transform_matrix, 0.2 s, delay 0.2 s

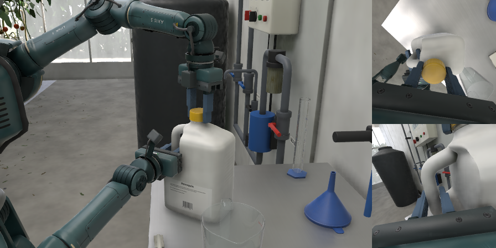R 511 105 156, 56 83 1, 83 -56 0, 24. L 561 55 262, -1 1 -100, 58 -82 -1, 46. Camera 477 -786 537, 6 94 -33, 100 -6 0
right matrix: -0.007 0.827 0.562 0.511 -0.011 -0.562 0.827 0.105 1.000 0.000 0.013 0.156; gripper: 0.024
left matrix: 0.815 0.579 -0.006 0.561 0.579 -0.815 0.006 0.055 -0.001 -0.009 -1.000 0.262; gripper: 0.046

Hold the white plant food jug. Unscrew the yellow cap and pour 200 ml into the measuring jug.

right matrix: 0.002 0.830 0.557 0.511 -0.013 -0.557 0.830 0.106 1.000 -0.009 0.010 0.156; gripper: 0.001
left matrix: 0.084 0.996 -0.007 0.561 0.996 -0.084 -0.015 0.053 -0.015 -0.006 -1.000 0.260; gripper: 0.036
